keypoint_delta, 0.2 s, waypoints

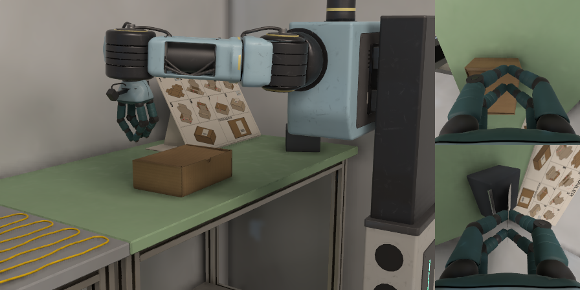R 364 286 1932, -73 54 42, -58 -81 5, 0, tips 19 -4 129, 19 7 130, -19 5 130, -19 -6 130. L -192 268 1434, 5 100 8, -85 0 53, 0, tips 19 7 131, 19 -6 131, -19 -7 131, -19 5 131. Base. Camera 417, 0 20 98, 100 0 0

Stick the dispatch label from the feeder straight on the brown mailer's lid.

R470459494504504500503504500t500508496i500482491m500484492r500515492 L499500500t500498499i500506498m500505498r500496498 B500500500
